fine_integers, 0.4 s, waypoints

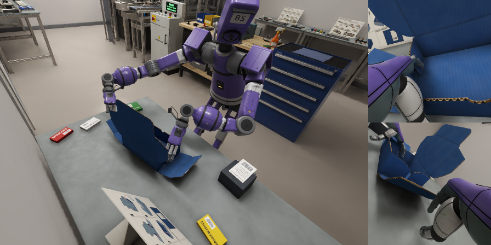R 623 -330 54, 28 31 -91, 41 82 40, 18, tips 15 24 124, 15 70 125, 6 43 75, -10 40 66. L 549 50 20, 5 -17 -98, -89 -46 3, 96, tips 15 37 105, 21 -129 107, 4 -130 108, -13 -131 104. Base. Camera 1041 478 739, -63 -45 -63, -65 76 10
62287,-32959,5431,7002,27983,5524,1751,1460,2412,12420,1527,6998,12539,626,4327,7452,-999,4010,6608,54881,4999,2024,25770,-15693,2035,9600,1499,3728,10469,2068,-12907,10658,411,-13018,10812,-1264,-13086,10427,0,0,0

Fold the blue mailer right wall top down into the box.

62307,-28386,4452,6951,28004,5503,1775,1470,2394,12423,1512,7022,12541,622,4327,7462,-999,4012,6636,54866,4989,1637,25766,-15645,1947,9600,1599,3773,10398,1763,-13007,10618,710,-12676,11014,-1257,-13044,10414,-2,2,1
